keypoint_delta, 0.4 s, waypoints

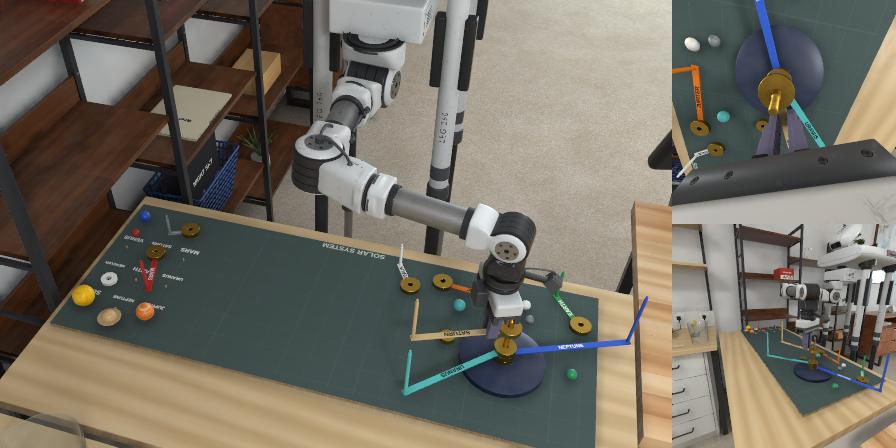R 282 972 812, 0 100 0, 10 0 -99, 11. Base. Camera 1086, 0 66 75, 100 0 0

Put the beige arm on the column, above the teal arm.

R500543500501500489499500511 B500500500
